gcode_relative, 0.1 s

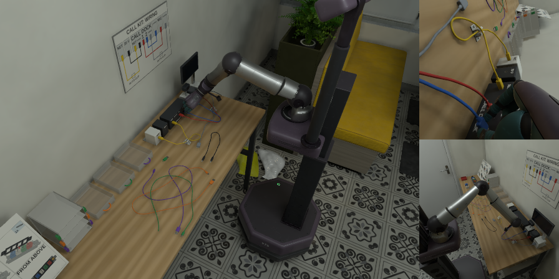R 665 41 875, 55 2 -83, -2 100 2, 4, tips 15 32 125, 16 59 126, 7 45 64, -10 42 57, -22 42 52. Base. Camera -123 1251 2112, 32 -62 -72, -88 -47 0

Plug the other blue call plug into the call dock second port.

G91 G1 X2.3 Y0.6 Z0.9 A0.0 B0.0 C0.0 S0.0
